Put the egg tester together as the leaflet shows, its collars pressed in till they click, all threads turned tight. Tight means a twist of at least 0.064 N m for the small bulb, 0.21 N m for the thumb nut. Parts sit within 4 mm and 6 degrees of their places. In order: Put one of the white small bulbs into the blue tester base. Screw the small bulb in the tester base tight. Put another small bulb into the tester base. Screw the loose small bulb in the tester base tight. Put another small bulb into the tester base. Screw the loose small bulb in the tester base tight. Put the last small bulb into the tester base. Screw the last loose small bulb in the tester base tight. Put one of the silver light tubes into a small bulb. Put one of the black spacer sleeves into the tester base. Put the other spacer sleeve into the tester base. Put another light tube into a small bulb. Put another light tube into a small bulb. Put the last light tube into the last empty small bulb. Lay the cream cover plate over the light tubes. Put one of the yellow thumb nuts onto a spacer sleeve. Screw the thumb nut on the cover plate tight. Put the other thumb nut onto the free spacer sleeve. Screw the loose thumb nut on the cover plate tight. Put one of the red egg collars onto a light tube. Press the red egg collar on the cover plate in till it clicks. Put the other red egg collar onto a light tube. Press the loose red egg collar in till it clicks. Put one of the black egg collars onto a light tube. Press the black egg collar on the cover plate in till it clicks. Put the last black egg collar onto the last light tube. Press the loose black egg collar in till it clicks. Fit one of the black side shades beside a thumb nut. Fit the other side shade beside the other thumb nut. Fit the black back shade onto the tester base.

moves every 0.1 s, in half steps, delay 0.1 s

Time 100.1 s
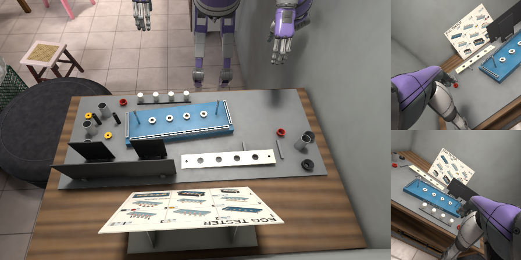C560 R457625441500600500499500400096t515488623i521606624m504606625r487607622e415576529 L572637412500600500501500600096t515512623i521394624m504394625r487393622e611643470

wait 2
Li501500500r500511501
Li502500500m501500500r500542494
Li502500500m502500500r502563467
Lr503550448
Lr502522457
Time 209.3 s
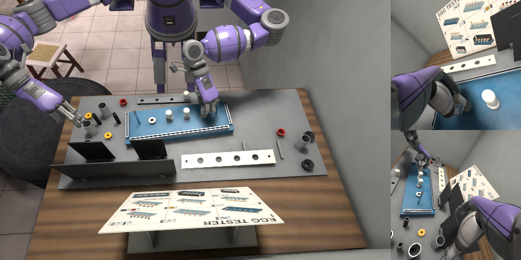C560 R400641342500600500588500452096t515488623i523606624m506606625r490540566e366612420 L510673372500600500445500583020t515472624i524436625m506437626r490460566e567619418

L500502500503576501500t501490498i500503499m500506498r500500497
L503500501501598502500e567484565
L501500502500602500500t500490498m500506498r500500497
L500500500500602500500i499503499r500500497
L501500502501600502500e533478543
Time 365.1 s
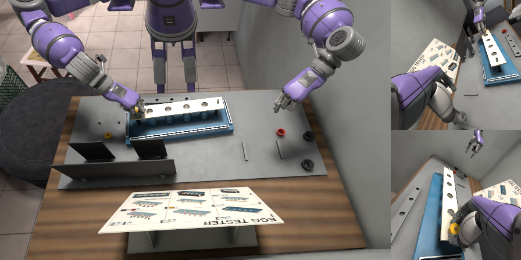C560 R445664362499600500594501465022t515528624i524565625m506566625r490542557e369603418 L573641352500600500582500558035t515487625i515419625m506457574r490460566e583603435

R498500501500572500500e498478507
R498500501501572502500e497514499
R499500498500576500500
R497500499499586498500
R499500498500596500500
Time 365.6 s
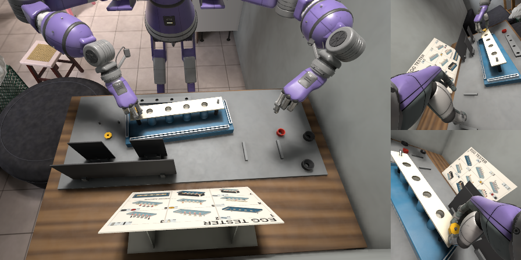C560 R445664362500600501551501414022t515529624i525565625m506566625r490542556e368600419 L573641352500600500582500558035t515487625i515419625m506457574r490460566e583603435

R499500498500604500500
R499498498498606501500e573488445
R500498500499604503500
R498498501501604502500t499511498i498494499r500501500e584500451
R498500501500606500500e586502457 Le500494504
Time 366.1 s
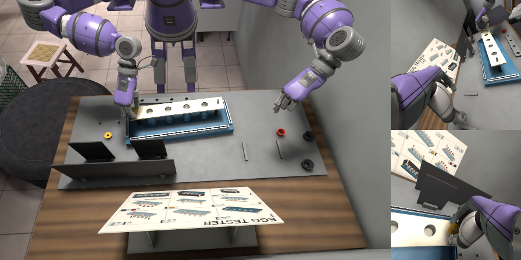C560 R445664362500600500462500408022t516528624i524564625m506565625r490542556e384599407 L573641352500600500582500558035t515487625i515419625m506457574r490460566e583603435

R498500501501604502500e588480467
R498500501501606502500e593462476 Le500496500
R499500503501604502500t500510497i499495498m500495498e588464484
R499498503501578502500t500504499i500498499m500498499e563476491
R499498503501548502500t500499500i500501500m500501500e539486496
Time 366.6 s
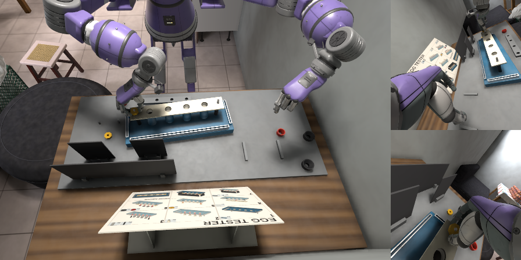C560 R445664362500600500402500481022t515528625i524564625m506565625r490543556e407593400 L573641352500600500582500558035t515487625i515419625m506457574r490460566e583602435

R498498501500490500500t500499500i500501500m500501500e502478506
R500500500500432500500t500499500i500502500m500502500e469472514
R500500500500400500500t500498500i500502500m500503500
R501500502500394500500t500496500i500505500m500505500
R500498500499394498500t500496500i500505500m500503500r500498504
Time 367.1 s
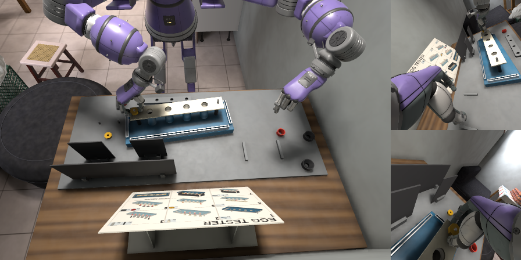C560 R445664362499600501408500460028t515524625i524566625m506568625r490543556e406588401 L573641352500600500582500558035t515487625i515419625m506457574r490460566e583602435

R500500500499394498500t500498500m500502500r500497507
R500500500499396498500r500497507e413500541
R500500500499396498500t500501500r500499505
R500498500499394498500r500500503
R500500500500394500500
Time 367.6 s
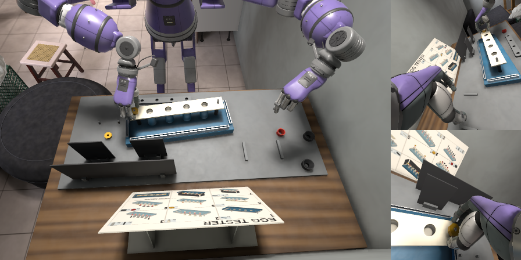C560 R445664362500600500481500402035t515522625i524571625m506571625r490540564e384587411 L573641352500600500582500558035t515487625i515419625m506457574r490460566e583602435

R500500500499406498500r500500501
R500498500501420497500
R499498498501424497500
R499498498499430498500
R499500496499434498500e485540501
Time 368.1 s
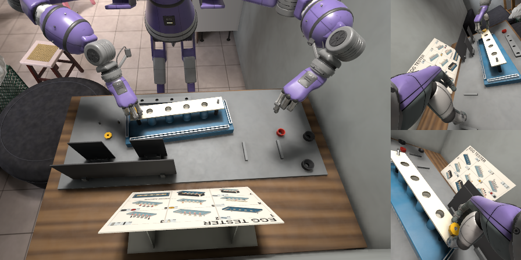C560 R445664362499600501555501416034t515522625i524571625m506571625r490540566e371591419 L573641352500600500582500558035t515487625i515419625m506457574r490460566e583602435

R501498497499434498500e485566495
R500500500499424498500e496586489
R497500499500416500500
R497504499500408500500
R502502499500402500500
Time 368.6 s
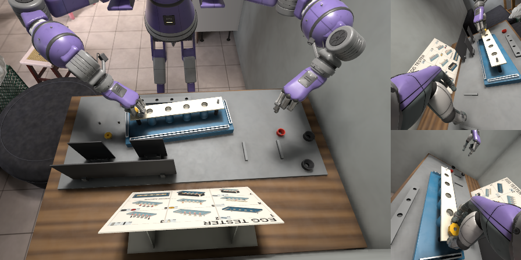C560 R444663362499600500597501475034t515522625i524571625m506571625r490540566e370606417 L573640352500600500582500558035t515487625i515419625m506457574r490460566e583602435

R503500501500396500500
R502500499500394500500
R502500499500396500500e595502445
R500500500501394502500e600488454
R500498500499408503500t500506500i499495500m500495500
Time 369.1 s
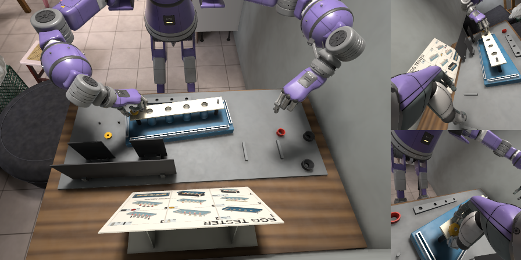C560 R445664362501600500577499564034t515522625i524571625m506571625r490540566e389612404 L573641352500600500582500558035t515487625i515419625m506457574r490460566e583602435

R500500500499434503500
R499502498500464504500t500506500i500495500m500495500
R499500498500484504500t500501499i500495500m500495500
Ri500496500m500495500
R500500500497500503500i500495500m500498500
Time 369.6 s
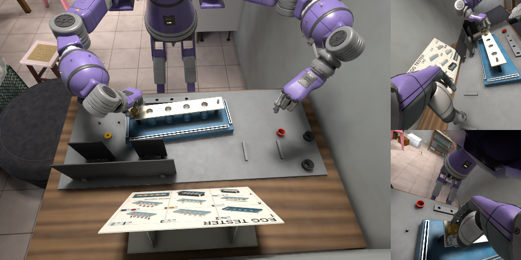C560 R445664362501600501536498593025t516526625i524566625m506566625r490540566e403611398 L573641352500600500582500558035t515487625i515419625m506457574r490460566e583602435

R499500498t499503500i500499500
Rt500508499i500499500m500498499r500500499
Rt500512498i499497499m500495498r500500497
Rt500513497i499494498m500494497
R499502498t500513497i499493498m500492497r500500497
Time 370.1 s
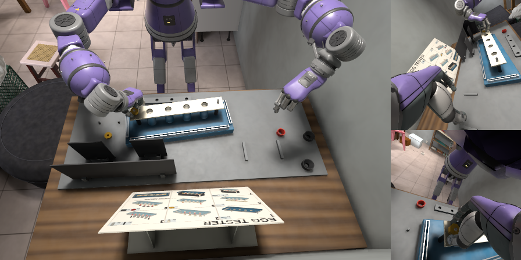C560 R445664362500600500535500594023t516526625i524564626m506565626r490540565e403611398 L573641352500600500582500558035t515487625i515419625m506457574r490460566e583602435

Rt499509498i499495498m500494498r500500497
hold
Rt499510498i499494499m500493498r500501497
Rt500511497i499493498r500501497
R499502498500504500500t500512497m499492497
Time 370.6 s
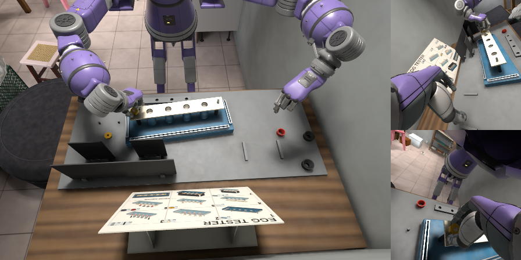C560 R445664362500600500535500594022t516527625i524564626m507565626r490541559e403611398 L573641352500600500582500558035t515487625i515419625m506457574r490460566e583602435

R499502498500538500500r500501498e466496511
R499502498500580500500
R499502498500600500500
R499502498499604498500r500501499e402494547
R499500498499606498500
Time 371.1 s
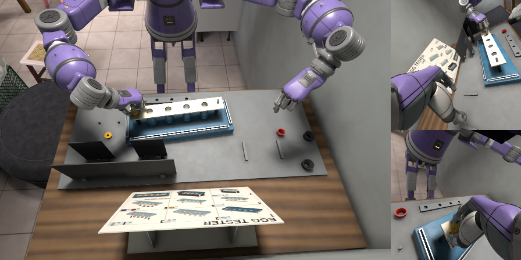C560 R445664362499600500580501560021t516527624i524563625m506564625r490542557e391611403 L573641352500600500582500558035t515487625i515419625m506457574r490460566e583602435

R499500496499608498500
R499502496500606500500e430476554
R499500496499606498500
R497500497499596498500e463454537
R497500497499582498500
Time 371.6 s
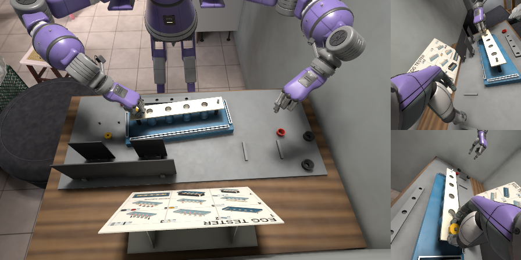C560 R445664362499600501597501477021t516527624i524563625m506564625r490543556e371605416 L573641352500600500582500558035t515487625i515419625m506457574r490460566e583602435

R497500499497574499500
R497502499498574501500e495482508
R497502499500574500500
R497500499500578500500
R497500499500590500500
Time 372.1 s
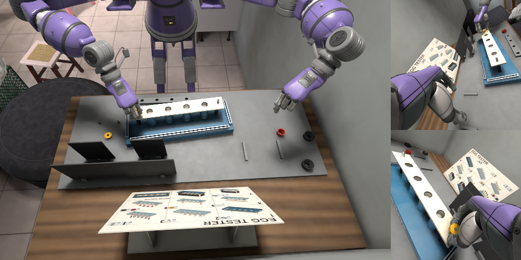C560 R445664362500600501552501415021t516527624i524563625m506564625r490543556e368598420 L573641352500600500582500558035t515487625i515419625m506457574r490460566e583603435

R497500499498596501500
R497500499498604501500
R497500499500604500500e577490448
R497500499501606502500
R497500499501606502500e589498452
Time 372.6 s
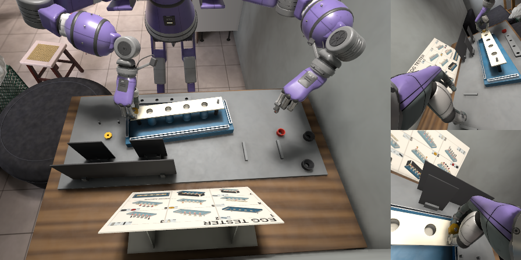C560 R445664362501600500465501406021t516527625i524563625m506564625r490543556e381597409 L573641352500600500582500558035t515487625i515419625m506457574r490460566e583602435

R498500501501606502500
R499500503501604502500e584496467
R499500503501604502500e588470478 Le502502499
R499500503499598503500t500509498i499496499m500495499e581466487
R501500502499574503500t500503500i500499500m500499500e558472495
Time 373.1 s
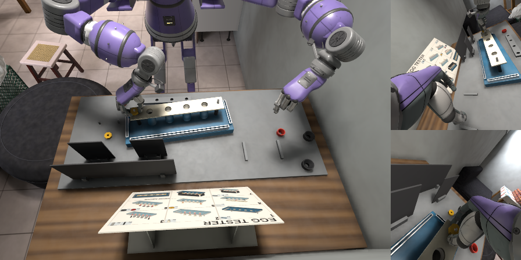C560 R445664361500600500403500477021t516527625i524563625m506563625r490543556e404595400 L573641352500600500582500558035t515487625i515419625m506457574r490460566e583602435

R501500502500532500500t500499500i500501500m500501500e528480500
R500500500500472500500t500499500i500501500
R500500500500420500500t500498500i500502500m500502500
R498500501500398500500t500498500i500502500m500502500
R500498500500394500500t500496500i500506500m500506500r500499502
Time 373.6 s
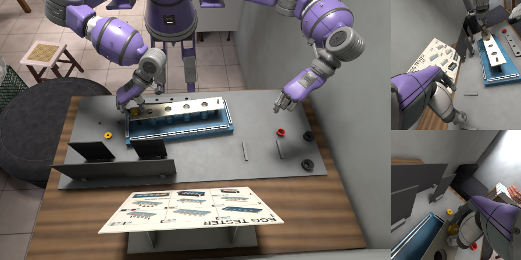C560 R445664362500600500407500463026t516524625i524566625m506566626r490543556e408589400 L573641352500600500582500558035t515487625i515419625m506457574r490460566e583602435

R500500500500396500500t500498500r500499505e422486531
R500500500501396497500t499499500r500498506
R500498500501396497500r500498506e412500544
R500498500499394498500m501500500r500499505
R500500500499396498500
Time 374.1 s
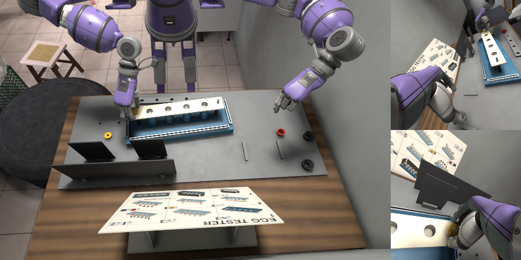C560 R445664362500600501479500402034t515522625i524571625m506571626r490540563e387587409 L573641352500600500582500558035t515487625i515419625m506457574r490460566e583602435

R499500498499400498500
R497500499499412498500
R497500499502422499500r500500501
R499498498502428499500
R500498496499432498500
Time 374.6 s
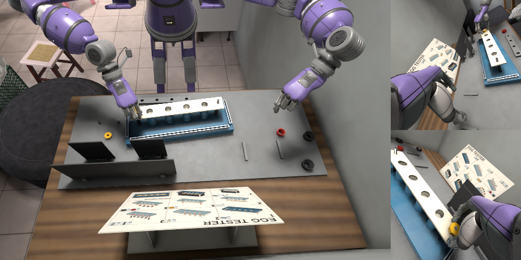C560 R445664362499600501559501419034t515522625i524571625m507571626r490540566e371590419 L573641352500600500582500558035t515487625i515419625m506457574r490460566e583602435

R499500496499436498500e485548499
R499500498499434498500e485576493
R498502501502424499500e499586485
R498500501500414500500
R500500500500404500500
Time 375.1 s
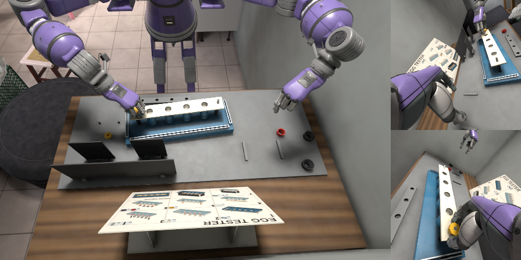C560 R445664362499600500596501471034t515522625i524571625m507571626r490540566e369604418 L573640352500600500582500558035t515487625i515419625m506457574r490460566e583603435

R502502499500396500500
R502500499500392500500
R502500499500394500500e589506446
R502500499501396502500
R500500500499398503500t500503500i500499500m500498500e600488454
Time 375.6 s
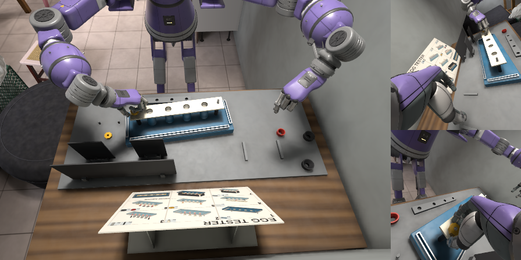C560 R445664362501600500579499561034t515522625i524571625m507571626r490540566e385612405 L573641352500600500582500558035t515487625i515419625m506457574r490460566e583602435

R500502500499416503500t500507500i500495500m500494500
R499500498499444503500
R500502500500472504500t500506500i500495500m500494500
R500500500500490504500t500501500i500495500
Rt500504499i499498500m500498499
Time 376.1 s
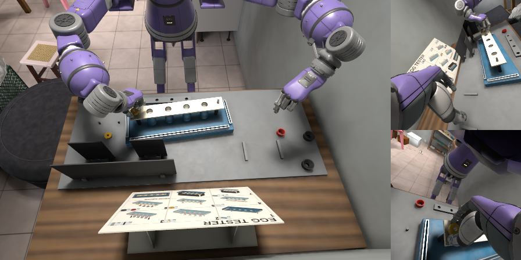C560 R445664362501600500536499593024t515527625i524566626m507565626r490540566e403611398 L573641352500600500582500558035t515487625i515419625m506457574r490460566e583602435

Rt500509497i499497499m500497498r500500498
Rt501514496i499496498m499495497r500500497
R497500499500530500500i499495498
R497500499500572500500i499494498m500494498r500500497e432500523
R498500501500598500500r500500497
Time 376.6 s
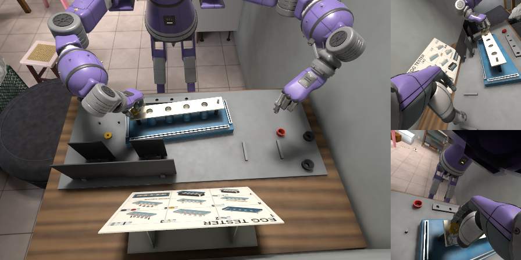C560 R445664362500600500543500590022t515528624i524566625m506565625r490540564e401611399 L573641352500600500582500558035t515487625i515419625m506457574r490460566e583602435

R498500501498606501500e398492547
R500500500499606498500r500501497
R500500500499608498500e412484556
R497498499499610498500
R497500499499606498500r500501497e439466553
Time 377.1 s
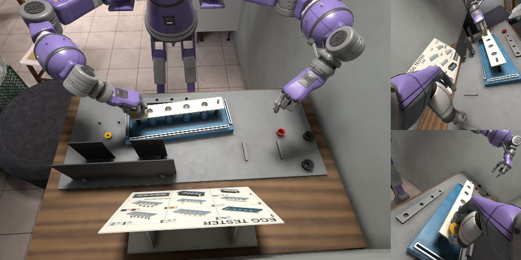C560 R445664362499600500598501519022t514529624i524566625m507565625r490541559e377609411 L573641352500600500582500558035t515487625i515419625m506457574r490460566e583602435

R500498500499596498500e460452541
R500498500499582498500
R500500500499572498500
R500500500500572500500e496480508
R500500500500574500500e496514500
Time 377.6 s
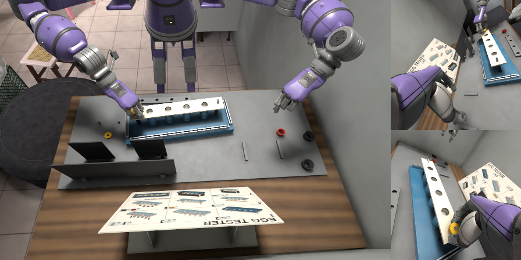C560 R445664362500600501576501435022t515529624i524566625m507565625r490542556e368598420 L573641352500600500582500558035t515487625i515419625m506457574r490460566e583602435

R500500500498576501500
R499498498498586501500
R501498497500594500500
R501498497500602500500e558490450
R501498497498606501500
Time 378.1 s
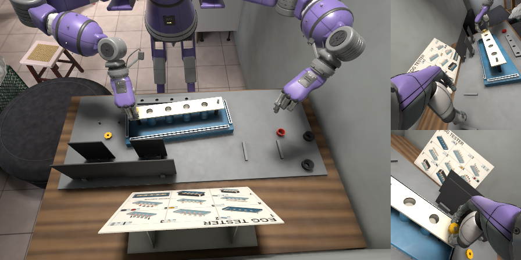C560 R445664362500600501519501402022t515528624i524566625m507565625r490542556e372600416 L573641352500600500582500558035t515487625i515419625m506457574r490460566e583602435

R499498498498606501500
R499498498500608500500e590500449
R501500497501606502500
R502500499501604502500e594480465
R500500500501606502500t504513497i500496499m499496499r500501499e593458476 Le501498502
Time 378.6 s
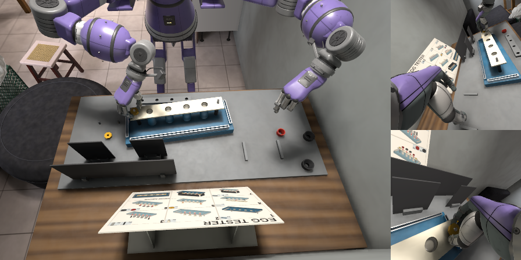C560 R445664362500600500423500436021t513528624i523564625m507564625r490542556e393600403 L573641352500600500582500558035t515487625i515419625m506457574r490460566e583602435

R500500500501604502500t504511498i500497500m500497499e591454485 Le500500500
R500498500502582499500t502505499i500499499m500499499r500501500e567476490
R499498498502552499500t500499500i499500500m501500500r500499501e541486495
R499498498500492500500i499501500m500501500e510474505
R499500498500434500500t500498500i500502500m500502500e478462515
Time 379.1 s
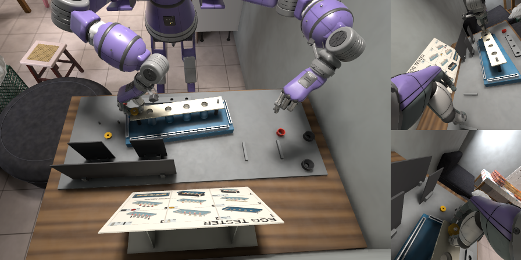C560 R445664362500600500400500499023t512527624i524565625m507565625r490543556e411592399 L573641352500600500582500558035t515487625i515419625m506457574r490460566e583602435

R500502500502402499500t500498500i500503500m500502500
R500500500502396499500t500496500i500505500m500505500
R498500501500396500500t501497500i500503500r500499504
R498500501499396498500t502498500i500502500r500498506
R501500502501394497500t502500500r500498506e409498542
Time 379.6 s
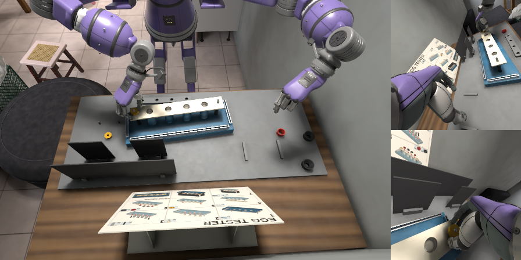C560 R445664361499600500438500421033t513522625i523570625m507571625r490541559e398586404 L573641352500600500582500558035t515487625i515419625m506457574r490460566e583602435

R501500502502396499500r500500505 L500500500
R500500500500396500500r500500504
R500500500499396498500e413542547
R498500501501406497500
R496500500501418497500
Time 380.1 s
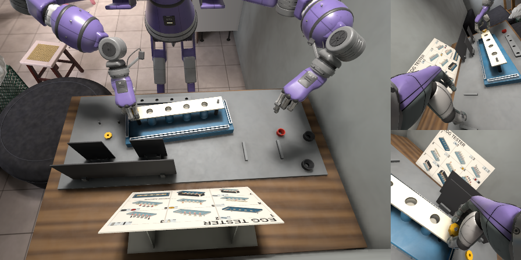C560 R445664362499600500529500404034t515522625i523571625m506571625r490540566e376590416 L573641352500600500582500558035t515487625i515419625m506457574r490460566e583602435

R499500498501424497500
R500500496501430497500
R500500496499432498500e487538500
R499500498499432498500e487566494
R497500499502422499500e501584485
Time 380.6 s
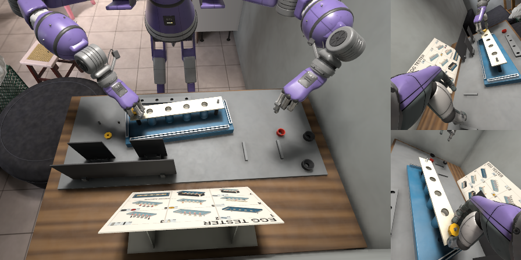C560 R445664362499600500583500444034t515522625i523571625m506571625r490540566e369595420 L573641352500600500582500558035t515487625i515419625m506457574r490460566e583602435

R499500498502416499500e518574474
R500500500500406500500i500501500
R500504500500400500500
R502498499500396500500
R502500499500392500500e592508442
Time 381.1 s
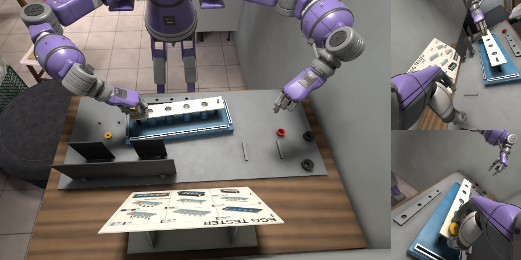C560 R445664362500600500597500523034t515522625i523571625m506571625r490540566e376611412 L573641352500600500582500558035t515487625i515419625m506457574r490460566e583602435

R502502499500392500500
R500500500499394503500t500501500i500501500m500499500e602488453
R500500500499412503500t500506500i500496500m500495500
R499500498499442503500
R499502498500470504500t500505500m500495500
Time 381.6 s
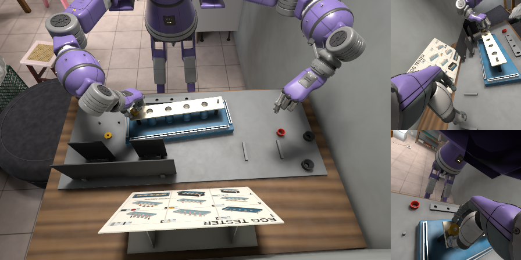C560 R445664362502600501544499590029t515525625i523570625m506568625r490540566e399612400 L573641352500600500582500558035t515487625i515419625m506457574r490460566e583602435

Rt500500499i500496501m500495500
R500500500499498503500t500499500m500499500
Ri500495500
Ri500493499
R499502498498526501500t500503499i500497499m500498499
